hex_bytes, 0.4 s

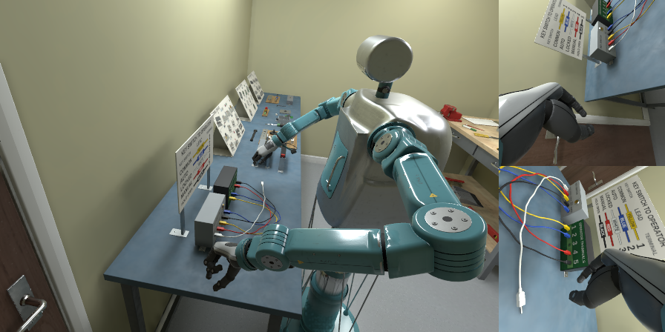R 93 635 1207, -30 90 31, -81 -6 -59, 10, tips 15 29 125, 16 64 125, 6 43 74. L -44 557 440, -39 90 -19, 57 7 -82, 9, tips 15 -29 124, 16 -65 125, 6 -43 74. Base. Camera 770, 4 48 88, 100 -8 0

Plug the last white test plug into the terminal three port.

9166CA92596E7D3B1CE5D800800800800800800800800800800800800800800800E68800800800800800800800800800800800800
